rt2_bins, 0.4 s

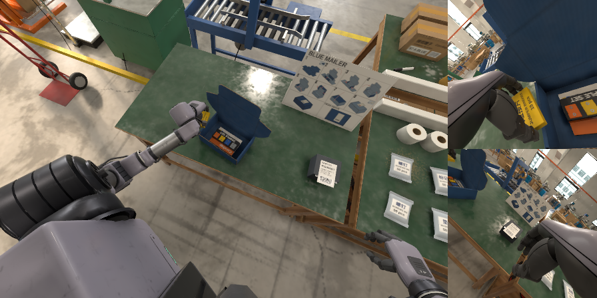R 470 -330 1093, 7 5 -100, 82 57 8, 28, tips 15 25 125, 22 69 125, 5 68 125, -13 69 121, -33 69 109. L 426 448 950, 2 1 -100, -87 -48 -2, 79, tips 16 -1 125, 25 -94 125, 5 -95 125, -15 -92 122, -37 -89 109. Base. Camera 198 41 1696, 25 27 -93, 73 -68 0

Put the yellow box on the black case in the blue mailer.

0 128 128 128 128 128 128 180 128 128 128 128 128 128 128 128 128 128 128 128 128 128 128 134 71 140 129 129 109 85 127 128 128 128 128 128 128 128 128 128 128 128 128 128 128 128 128 128
